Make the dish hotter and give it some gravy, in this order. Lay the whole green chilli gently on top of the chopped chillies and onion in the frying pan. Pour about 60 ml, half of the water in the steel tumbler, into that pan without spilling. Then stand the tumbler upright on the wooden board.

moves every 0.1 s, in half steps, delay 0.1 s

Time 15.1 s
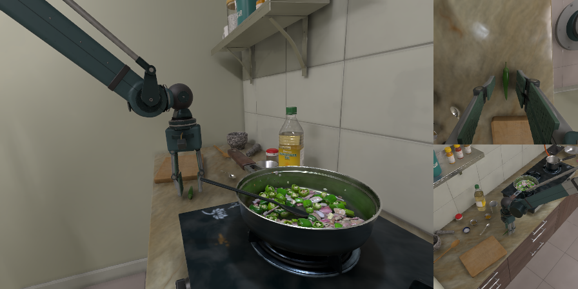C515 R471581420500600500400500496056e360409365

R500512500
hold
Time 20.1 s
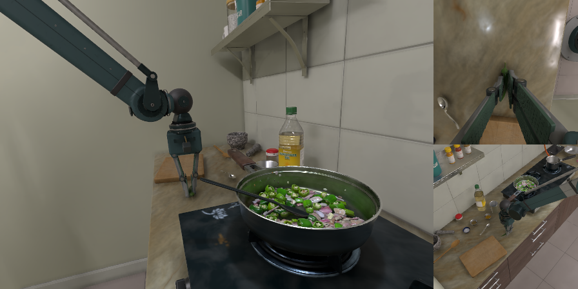C515 R470583423500600500402500479012e361411367

R500452500
R500442500
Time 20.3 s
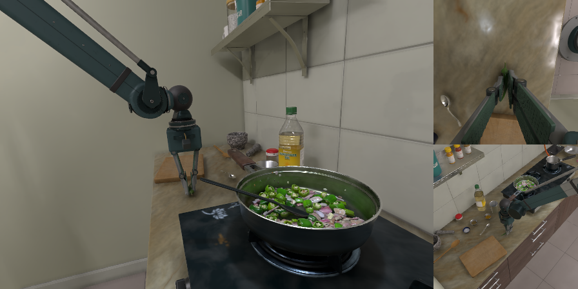C515 R470578423500600500402500479012e358408366

R500442500
R500450500
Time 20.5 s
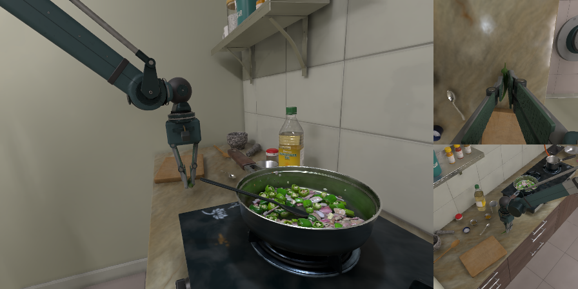C515 R470573423500600500402500479012e357406365

R500464500
R500480500
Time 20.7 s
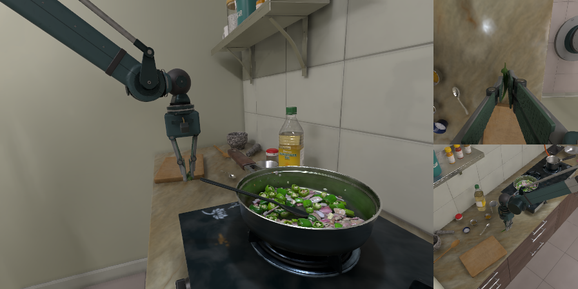C515 R470567423500600500402500479012e355404364

R500492500
hold
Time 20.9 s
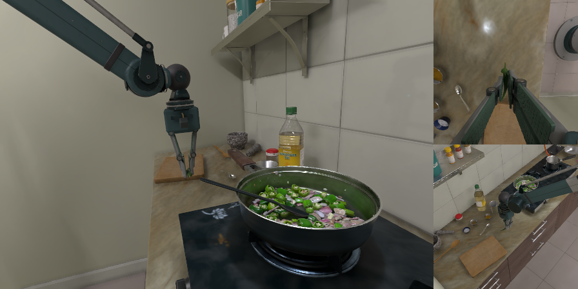C515 R470565423500600500402500479012e353402363

hold
R503488497
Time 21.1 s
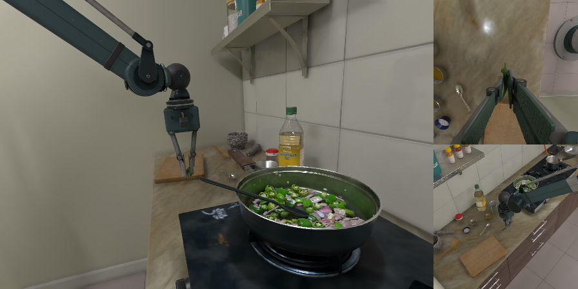C515 R470564423500600500402500479012e353402363

R508472491
R517458477
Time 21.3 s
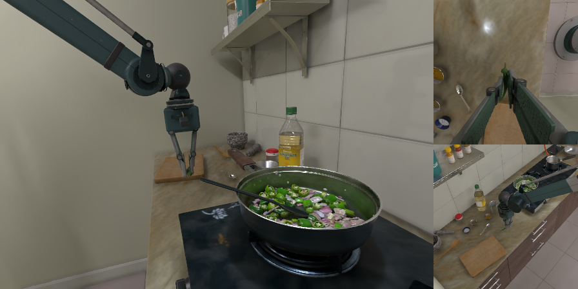C515 R470563423500600500402500479012e353401362

R528452462
R539440450
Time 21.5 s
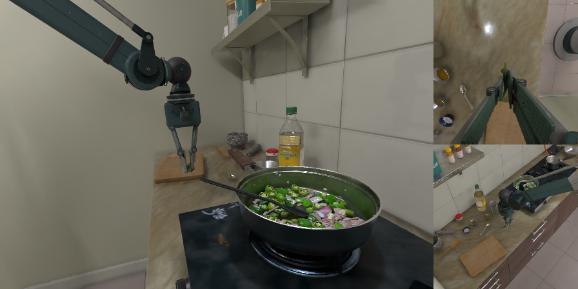C515 R472559421500600500402500479012e352400361

R545434445
R548434439
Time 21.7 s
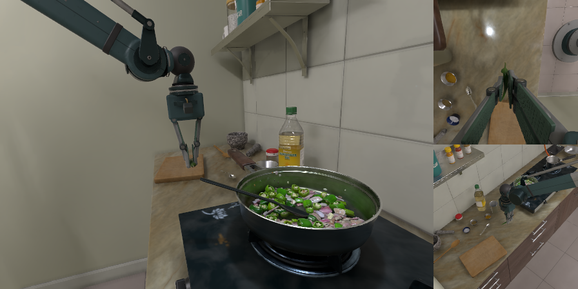C515 R476552416500600500402500479012e352398358

R549436438
R552440435
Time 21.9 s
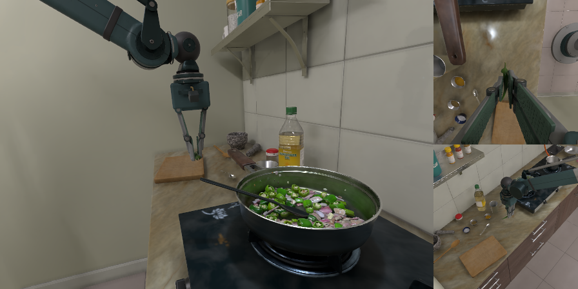C515 R481545409499600500402499479012e352397354

R554446431
R557454429
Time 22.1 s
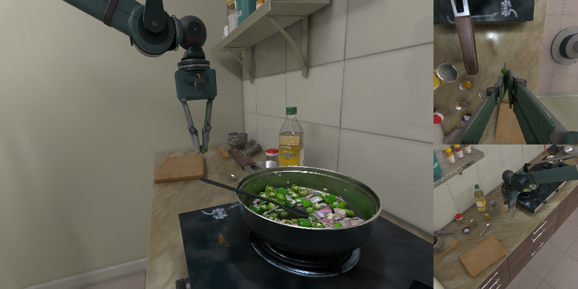C515 R487538402499600500402499479012e352396350

R560460426
R562470425
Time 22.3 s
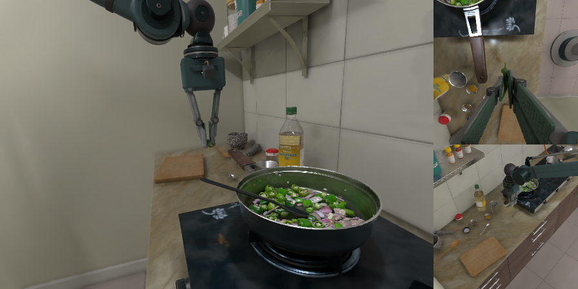C515 R493532394499600501402499479012e354396347

R563480421
R565490419
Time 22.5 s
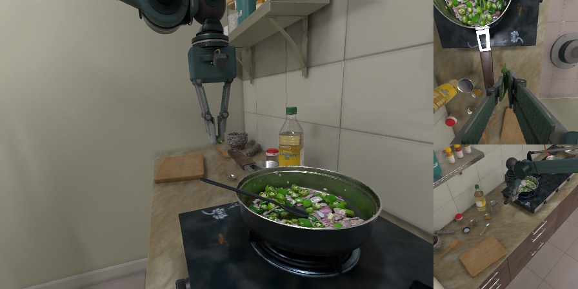C515 R500529386499600501402499479012e356398343

R565498419
R565508419
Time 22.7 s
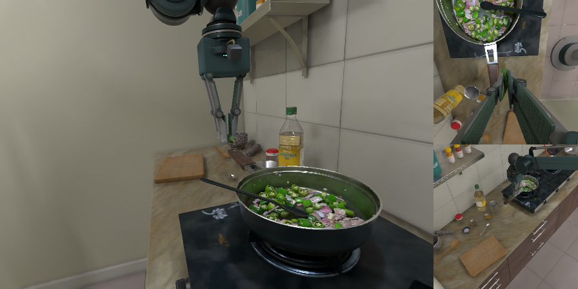C515 R507527377499600501402499479012e360400340

R565512419
R565518419
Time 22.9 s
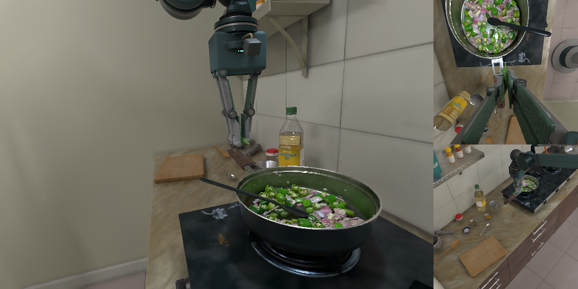C515 R514527368499600501402499479012e365404337

R564522418
R563526421
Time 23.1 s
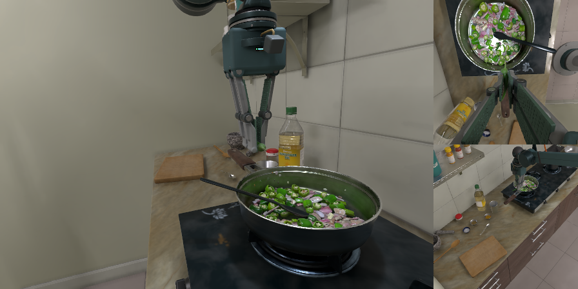C515 R521529359499600501402499479012e369408333

R562528422
R563532423
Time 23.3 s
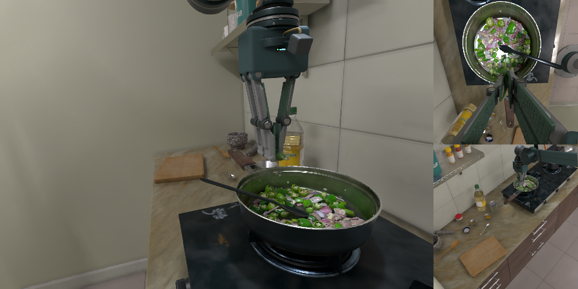C515 R527532350499600501402499479012e375414330

R562534425
R554540434
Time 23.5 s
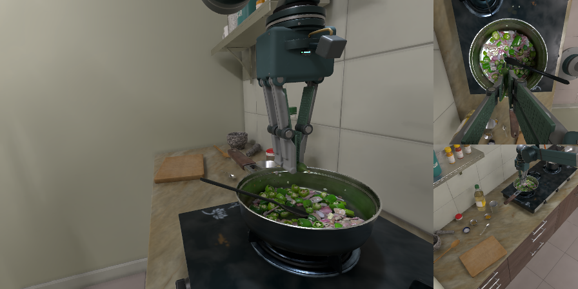C515 R534535341499600501402499479012e380420327

R543544446
R526546466
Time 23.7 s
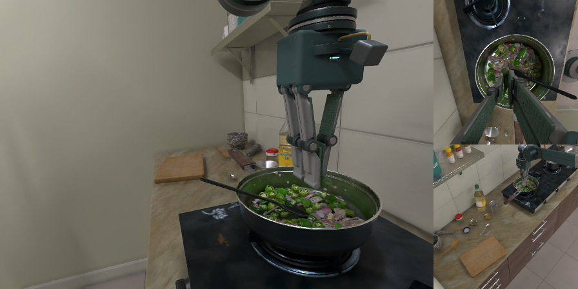C515 R540539334499600501402499479012e385426324

R514544482
R507534496
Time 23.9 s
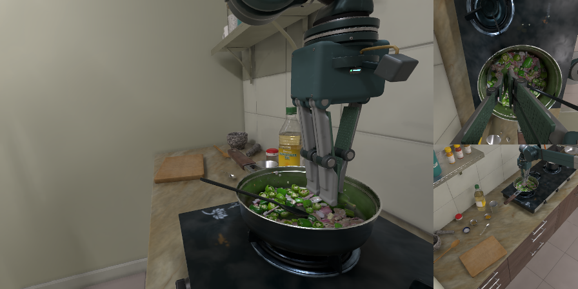C515 R543544329499600501402499479012e388431322

R503526497499500498516
R498512501
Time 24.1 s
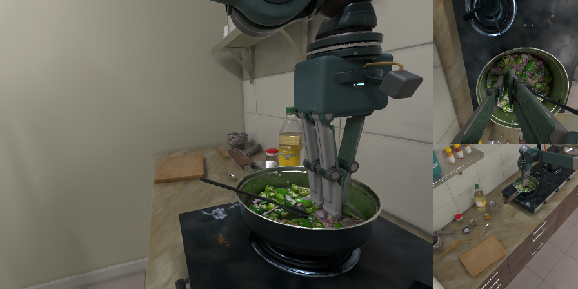C515 R544548329500600500402500479012e389432321

R498502501
hold
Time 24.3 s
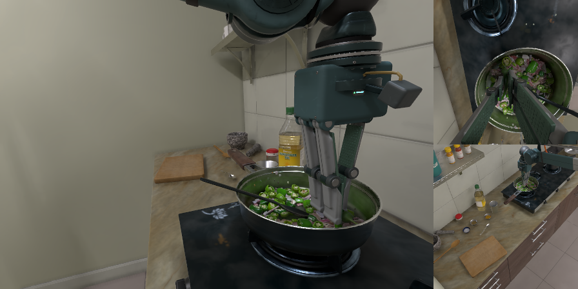C515 R544549329500600500402500479013e389433322

hold
hold
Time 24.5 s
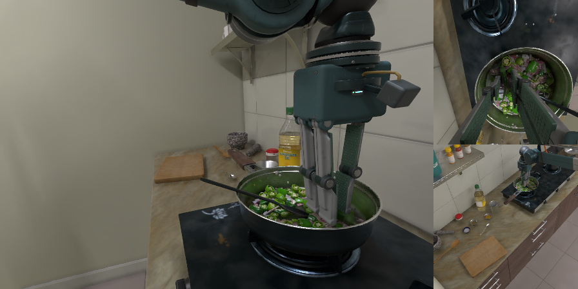C515 R544549329500600500402500479028e389433322

hold
hold
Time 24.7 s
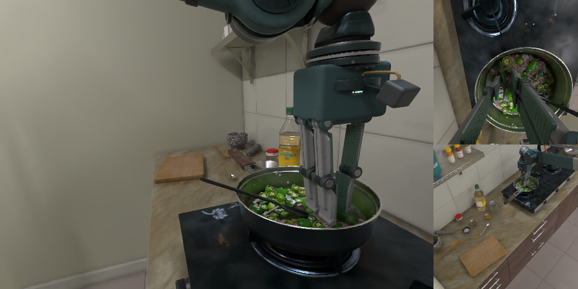C515 R544549329500600500402500479028e389433322

hold
hold
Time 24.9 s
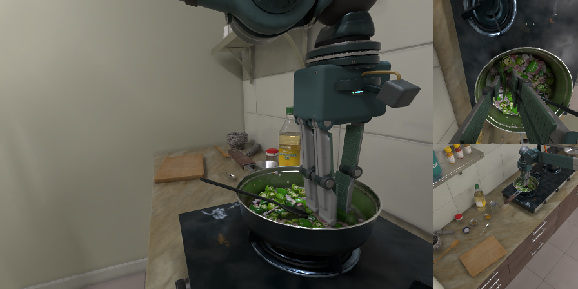C515 R544549329500600500402500479028e389433322

R500486500
R501470502500500500540
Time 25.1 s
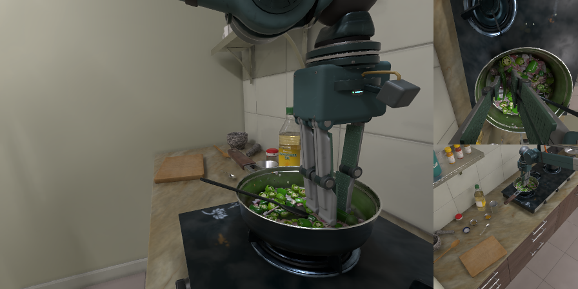C515 R544549329500600500402500479028e389433322

R500448506500498500540
R498434513497498500540
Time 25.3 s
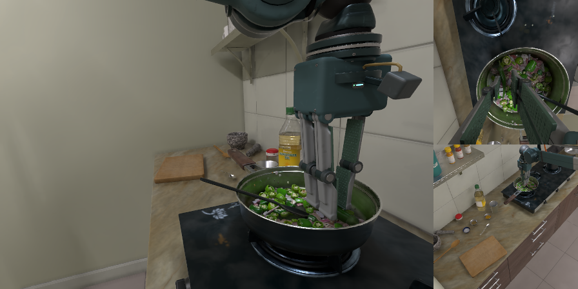C515 R544546329500600500402500479028e388432322

R495428528489496496540
R493436546483492493540
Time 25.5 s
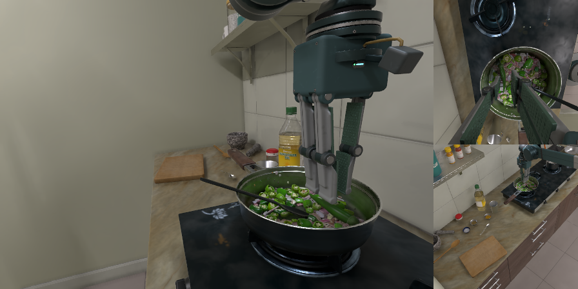C515 R544539330500600499402500478028e387429322

R488454569478488493540
R484472585474486491540
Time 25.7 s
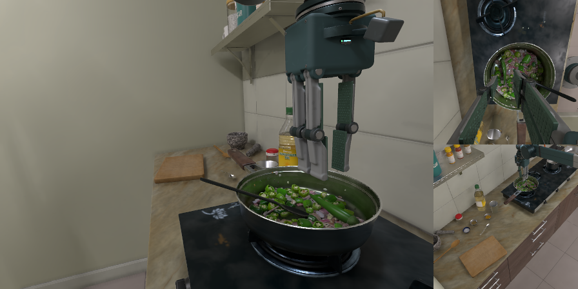C515 R543531335502600494403500475052e384426326

R485488598471486488525
R484496597470486487500
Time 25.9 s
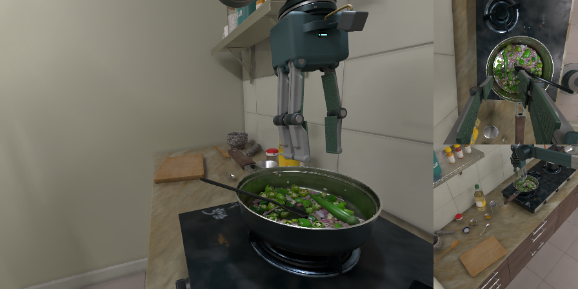C515 R542528344505599485405500470068e381422333

R485500601471486488500
R483500602473486487500
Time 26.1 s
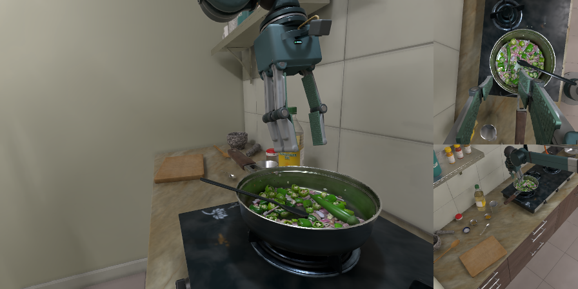C515 R540527355511596474407502465077e378420341

R485500601474484486500
R484500600474484486500
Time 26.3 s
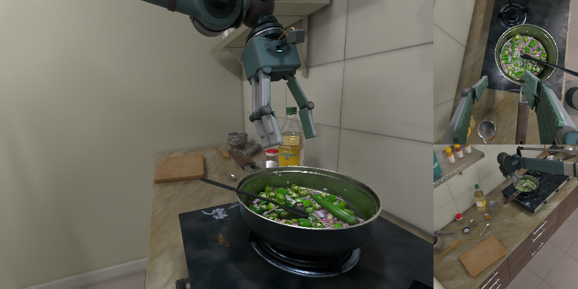C515 R538527366518592465409502459094e375419349

R485500598476486484500
R485500601477486483500
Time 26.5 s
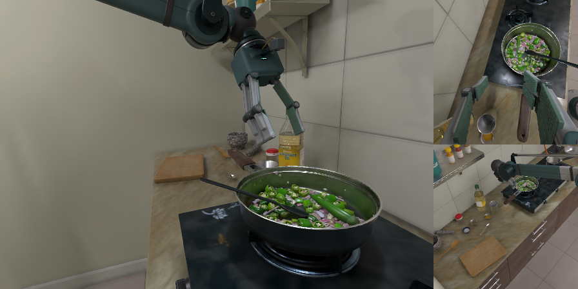C515 R537527377525587457412503453094e372418356

R484498600476486481500
R485500598476484481500
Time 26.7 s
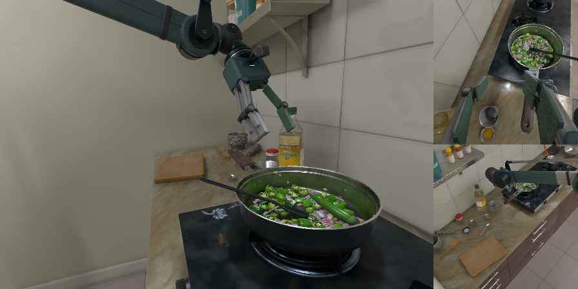C515 R535527389533581451415504448094e369419364

R485502601477484483500
R485506598479486482500
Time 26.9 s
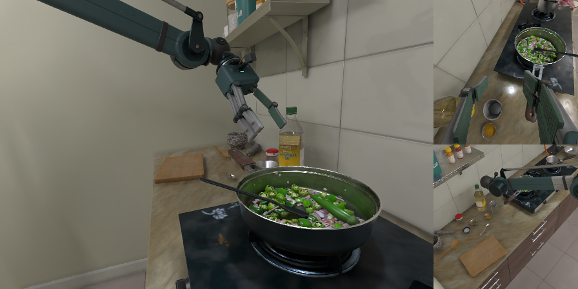C515 R533527400542573446418505443094e367420371

R486520590480486480500
R487536576481486482500
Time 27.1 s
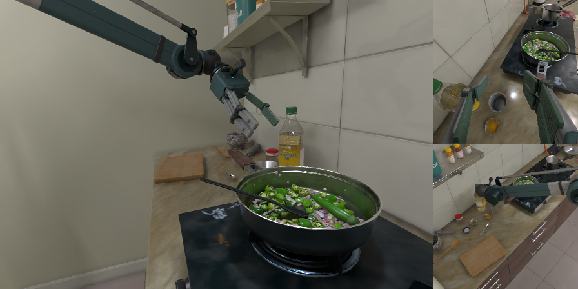C515 R532528411550565443422505438094e365422377

R492556558485488483500
R496568538489490488500
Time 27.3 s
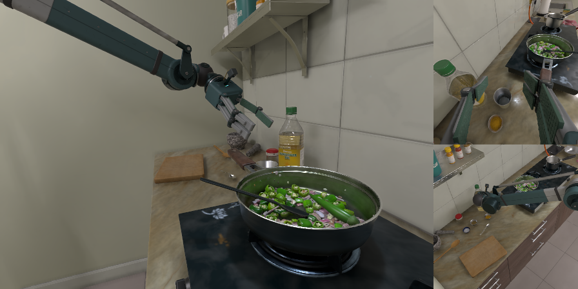C515 R530531419558557441426506433094e364425383

R499560517495494494500
R498548507
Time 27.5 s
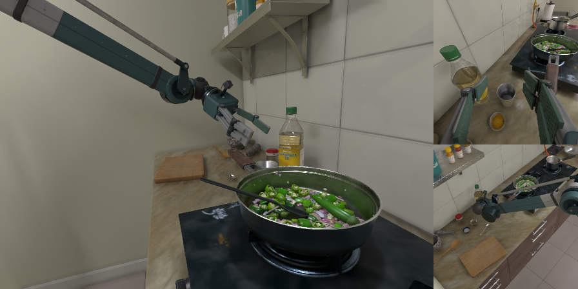C515 R530541424564550441430507429094e366432388

R498534501
R500524500
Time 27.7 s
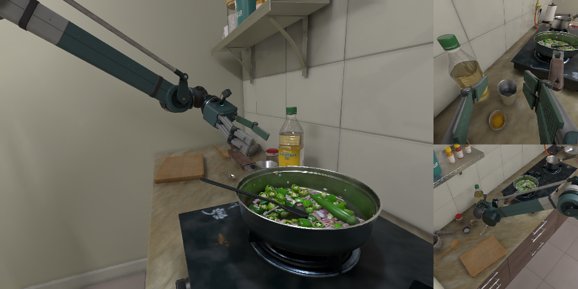C515 R529544425564549441430507429094e366433389

R500512500
hold
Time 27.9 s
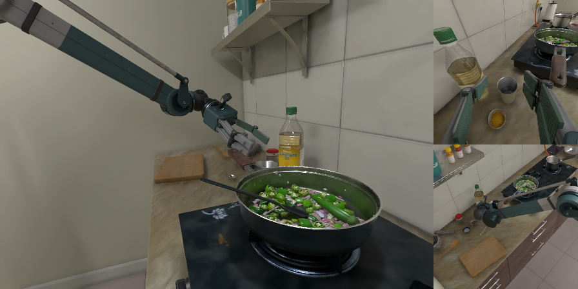C515 R529547425564549441430507429094e367434390

hold
hold
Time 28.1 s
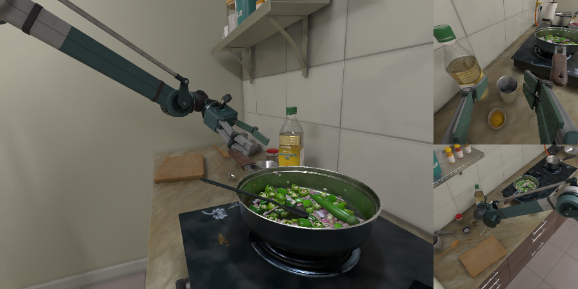C515 R529548425564550441430507429094e367435390

R502514499
R503530497
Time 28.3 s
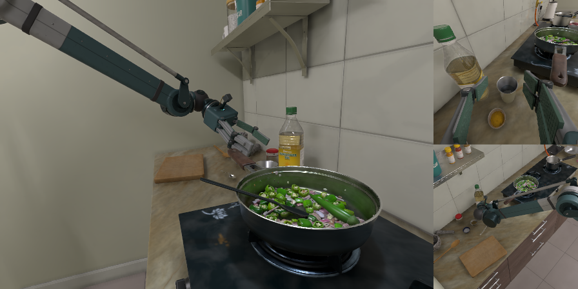C515 R529548425564550441430507429094e367435389

R505554496
R503572495
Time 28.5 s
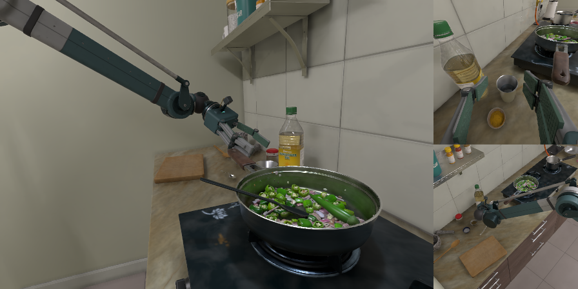C515 R530551425564550442430507429094e368436390

R508586491
R512586487
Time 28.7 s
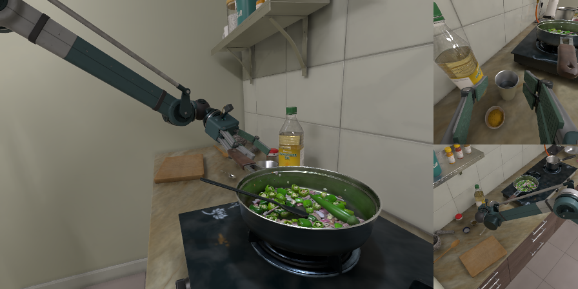C515 R530559424564550441430507429094e370441391

R518572479
R521550476
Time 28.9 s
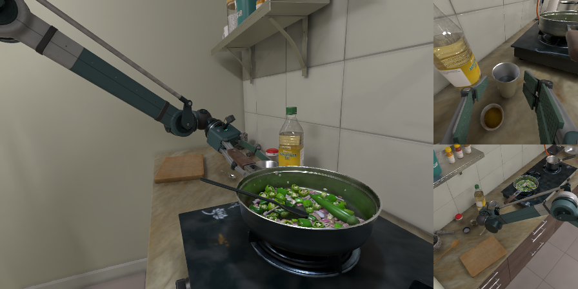C515 R532569423564549441430507429094e373447392

R521530479
R517518485
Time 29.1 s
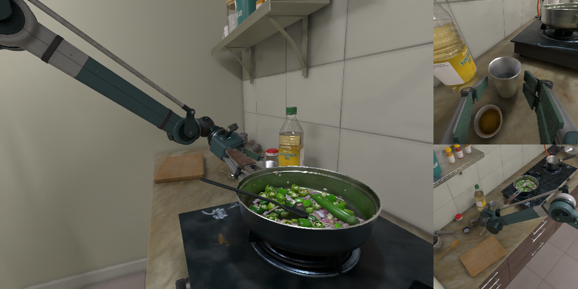C515 R534574420564549441430507429094e376451392

R508508493
R502502499500500500500
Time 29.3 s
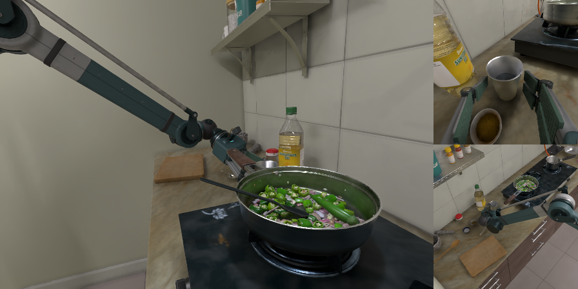C515 R536577418564550441429507429094e377453391

hold
R500500500500500500464
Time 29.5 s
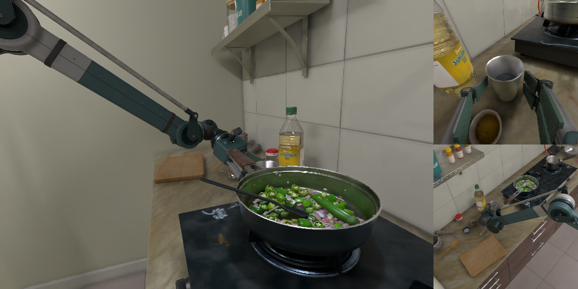C515 R536577418564550441429507429094e377454391

hold
R500500500
hold
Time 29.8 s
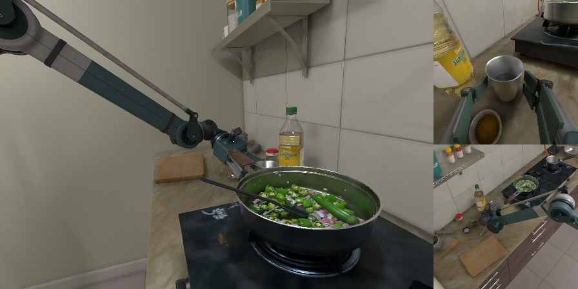C515 R536577418564550441429507429094e377454391

hold
hold
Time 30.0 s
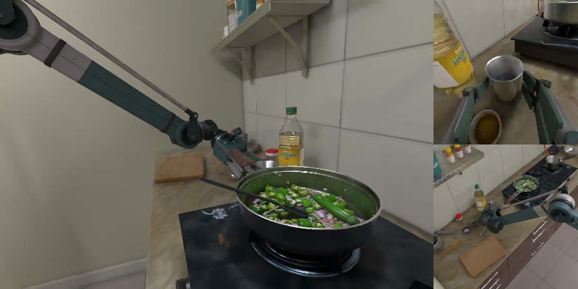C515 R536577418564550441429507429079e377454391

hold
hold
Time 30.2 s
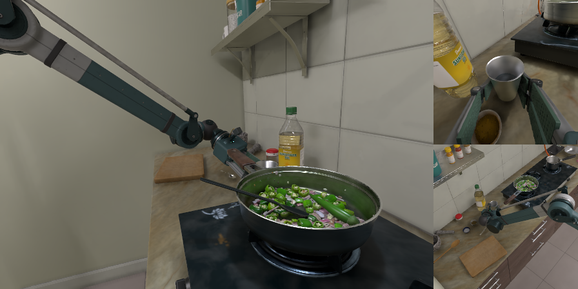C515 R536577418564550441429507429064e377454391

R500492500
R500480500500500500492
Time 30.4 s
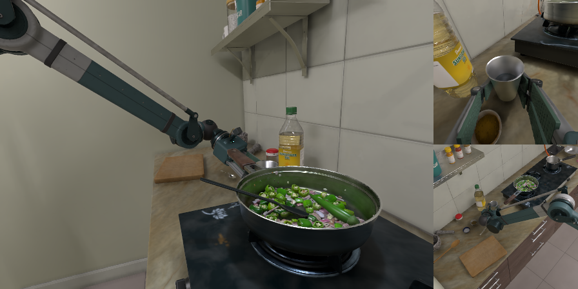C515 R536577418564550441429507429064e377454391

R500460500
R500442500
